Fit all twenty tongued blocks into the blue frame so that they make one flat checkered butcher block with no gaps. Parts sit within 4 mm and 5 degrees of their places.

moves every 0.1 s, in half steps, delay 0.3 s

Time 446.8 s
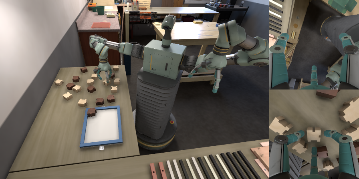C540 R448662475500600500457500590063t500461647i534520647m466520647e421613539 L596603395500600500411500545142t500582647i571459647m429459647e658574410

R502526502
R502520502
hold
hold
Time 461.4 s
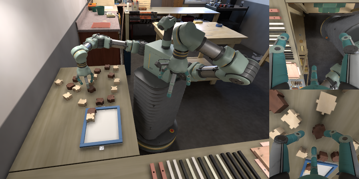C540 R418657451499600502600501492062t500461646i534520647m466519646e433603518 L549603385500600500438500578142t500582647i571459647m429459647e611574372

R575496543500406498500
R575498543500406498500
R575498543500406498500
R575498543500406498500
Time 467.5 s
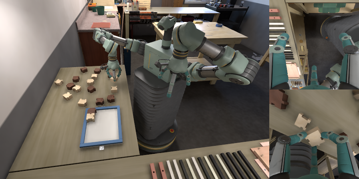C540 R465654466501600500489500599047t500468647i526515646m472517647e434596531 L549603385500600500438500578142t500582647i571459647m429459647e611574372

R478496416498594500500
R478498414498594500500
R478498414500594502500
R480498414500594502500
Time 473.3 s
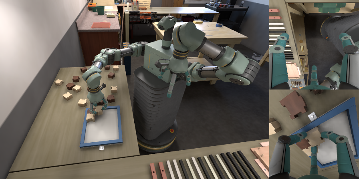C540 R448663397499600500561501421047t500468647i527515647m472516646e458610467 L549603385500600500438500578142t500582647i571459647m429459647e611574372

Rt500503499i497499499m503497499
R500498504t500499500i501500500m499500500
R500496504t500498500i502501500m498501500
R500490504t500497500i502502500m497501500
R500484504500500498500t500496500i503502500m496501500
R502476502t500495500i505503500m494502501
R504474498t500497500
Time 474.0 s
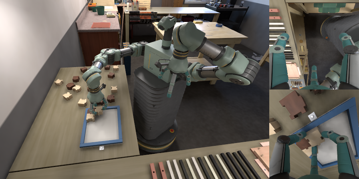C540 R448663397499600500561501421050t500467647i528515647m472517646e458610467 L549603385500600500438500578142t500582647i571459647m429459647e611574372

R513480485m498501501
R520488473
R522496469
R518498475
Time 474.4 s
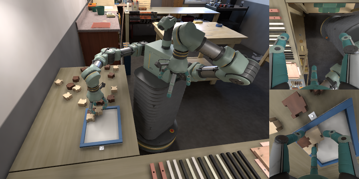C540 R448660397500600500561500421061t500461647i533519647m466520647e459608466 L549603385500600500438500578142t500582647i571459647m429459647e611574372

R511502489
R504506498
R502512504
R500514506
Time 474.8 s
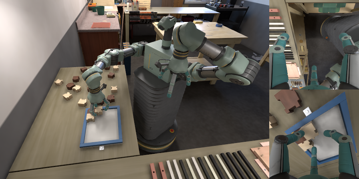C540 R450659392500600500561500421062t500461647i534519647m466520647e466607460 L549603385500600500438500578142t500582647i571459647m429459647e611574372

R499518508
R499522508
R500522506
R500518504
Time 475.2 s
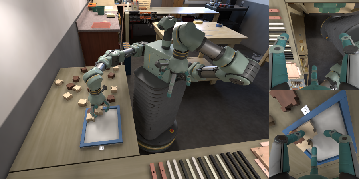C540 R451661391500600500561500421062t500461647i534519647m466520647e467608460 L549603385500600500438500578142t500582647i571459647m429459647e611574372

Rt500498501
hold
Rt500497502
Rt500496502
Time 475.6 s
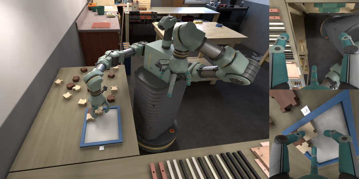C540 R451663391499600501561501421061t500463646i534519647m466520647e466610460 L549603385500600500438500578142t500582647i571459647m429459647e611574372

hold
R502514504t500496502
hold
Rt500495502
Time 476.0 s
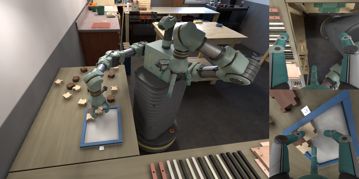C540 R451663391498600501561502421061t500463646i534519647m466520647e467610459 L549603385500600500438500578142t500582647i571459647m429459647e611574372

hold
R502508504
R502496504t500494502
R502482506496498496500
R499468510496496496500t500494502
R500460524496486498500t500498500
R503464544498474498500t500503499
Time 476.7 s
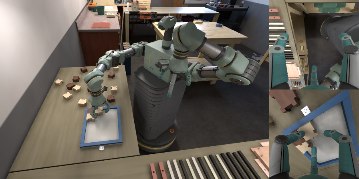C540 R451663391498600501561502421062t500462647i534519647m466520647e467610459 L549603385500600500438500578142t500582647i571459647m429459647e611574372

R503478570500456500500
R504488594500438500500t500503499
R504494615500424500500e410498608
R505496629500414498500
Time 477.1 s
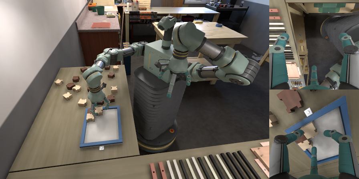C540 R451658394499600500566500425065t500458648i534519647m466520647e462606464 L549603385500600500438500578142t500582647i571459647m429459647e611574372

R507498637500408498500
R509498639502406498500
R509498639502406500500
R507498639502406500500
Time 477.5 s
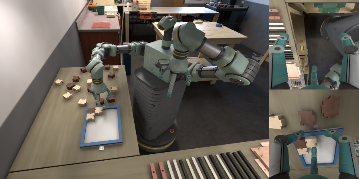C540 R451657411499600499590500457063t500461647i534519647m466520647e447605482 L549603385500600500438500578142t500582647i571459647m429459647e611574372

R506498641502406500500
R505500639502406498500
R507498639502406498500
R505498639500406498500
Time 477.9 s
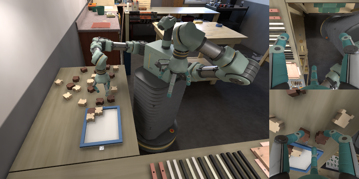C540 R452657431499600499600501505063t500461647i534519647m466520647e437603503 L549603385500600500438500578142t500582647i571459647m429459647e611574372

R507498639500404500500
R507498639500406500500
R507498637502406500500
R505498637502406500500
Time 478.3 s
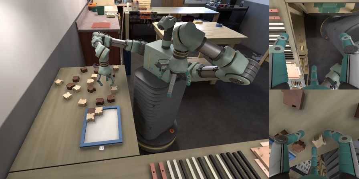C540 R453657457500600500578500562063t500461647i534519647m466520647e433601525 L549603385500600500438500578142t500582647i571459647m429459647e611574372

R505500629502410500500
R506506619502416498500
R505514599500430498500
R503522572500448500500
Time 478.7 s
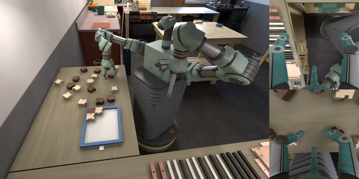C540 R453657481500600500533501594063t500461647i534519647m466520647e435600549 L549603385500600500438500578142t500582647i571459647m429459647e611574372

R503524546500468500500
R502520524502484500500
hold
R502504502
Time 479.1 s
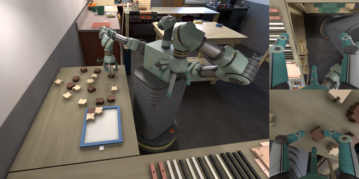C540 R454659499500600499491501600063t500461647i534519647m466520647e440604568 L549603385500600500438500578142t500582647i571459647m429459647e611574372

hold
hold
hold
hold
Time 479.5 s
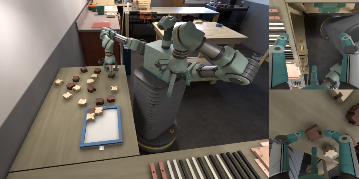C540 R454662501500600500483500599063t500461647i534519647m466520647e441606570 L549603385500600500438500578142t500582647i571459647m429459647e611574372

hold
R502498498
hold
R502498498
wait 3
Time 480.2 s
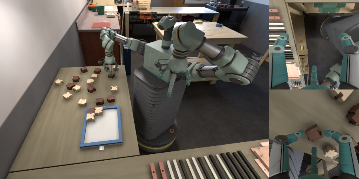C540 R454662501500600500484500599063t500461647i534519647m466520647e440605570 L549603385500600500438500578142t500582647i571459647m429459647e611574372

R500502500
R500508500500498500500
R502518500
R502528502
R502526502
R502520502
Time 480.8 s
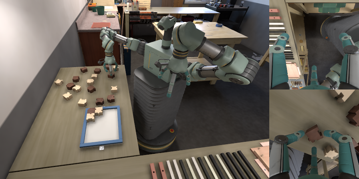C540 R454662501500600500484500599063t500461647i534519647m466520647e440606570 L549603385500600500438500578142t500582647i571459647m429459647e611574372

hold
hold
hold
Rt500504500i495498500m504497500
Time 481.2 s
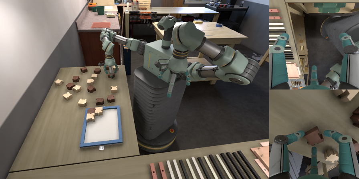C540 R454667501500600500483500599063t500461647i534519647m466520647e440608570 L549603385500600500438500578142t500582647i571459647m429459647e611574372

Rt500512500i489494500m511494500
Rt500512500i489494500m511494500
Rt500513500i488493500m512493500
Rt500499499i488493499m500499499
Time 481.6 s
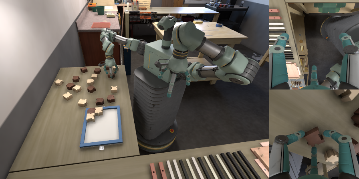C540 R454668501500600500483500599061t500462647i533519647m467519647e440608570 L549603385500600500438500578142t500582647i571459647m429459647e611574372

Rt500505498i497498498m505494497
Rt500510496i493496495m512491494
Rt500513496i492496495m516491494
Rt500513496i490495496
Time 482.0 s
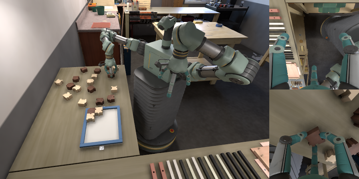C540 R454667501500600500483500599045t500467648i522512648m471518648e440608570 L549603385500600500438500578142t500582647i571459647m429459647e611574372

Rt500513496i489494495m516488494
Rt500514495i487493494m517487493
Rm517486493
Ri487493495
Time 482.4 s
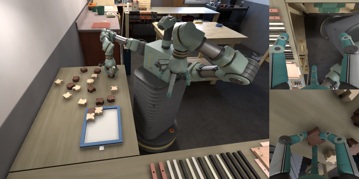C540 R454668501500600500483500599043t500470647i522513646m473518647e440608570 L549603385500600500438500578142t500582647i571459647m429459647e611574372

Rm516486493
hold
R502492500
R502482502
R502462500
R502436500
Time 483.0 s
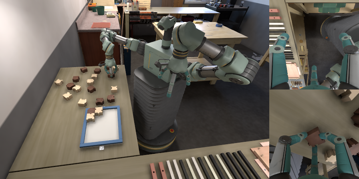C540 R454668501500600500483500599043t500470647i522512646m473518647e440608570 L549603385500600500438500578142t500582647i571459647m429459647e611574372

R502426500
R502434502
R502458502
hold
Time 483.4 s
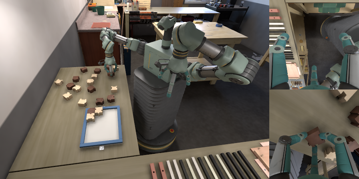C540 R454664501500600500483500599043t500470647i522512646m473518647e440606570 L549603385500600500438500578142t500582647i571459647m429459647e611574372

R502492502
hold
hold
B500500503
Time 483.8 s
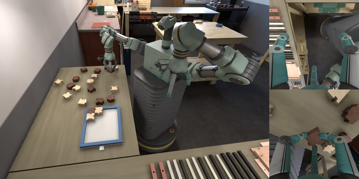C540 R454654501500600500483500599043t500470647i522512646m473518647e441602570 L549603385500600500438500578142t500582647i571459647m429459647e611574372

B501500511
Rm516485493 B501501524
B502501537
B502502548
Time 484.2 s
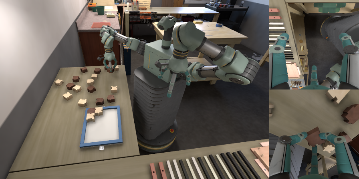C540 R454654500500600500482500598043t500470647i522512646m473518647e441602569 L549603385500600500438500578142t500582647i571459647m429459647e611574372

B503502558
Ri489494495 B503503567
B504503574
B504503577
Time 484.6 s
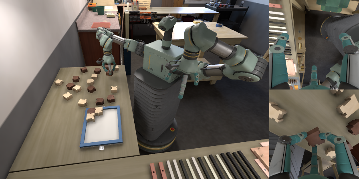C540 R454654487500600500471500596043t500469647i521512646m472517647e434602556 L562603383500600500429500570142t500582647i571459647m429459647e623574376

B504503579
B504503579
B504503577
B504503573
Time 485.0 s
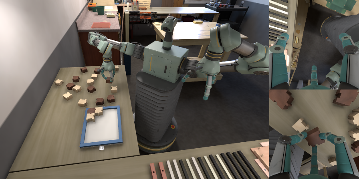C540 R458654462500600501451500587043t500469647i521512646m472517647e424602526 L586603383500600500415500553142t500582647i571459647m429459647e646574389

B503502566
R500498500498500500500 B503502558
R500498502t499514495i490494496 B502502547
B502501536
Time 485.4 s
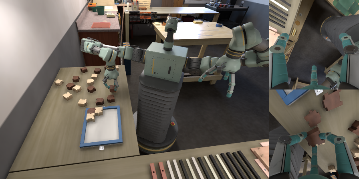C540 R466654440500600501435500576043t500469647i521512646m472517647e420602492 L607603388500600500407500536142t500582647i571459647m429459647e667574408

B501501523
B501500511
hold
hold
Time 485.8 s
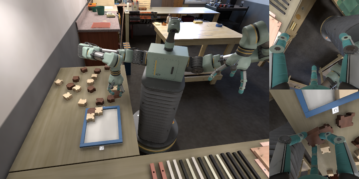C540 R475654424500600500424500565043t500469647i521512646m472517647e421602471 L622603395500600500402500521142t500582647i571459647m429459647e678574423

hold
hold
hold
R500498500500504500500
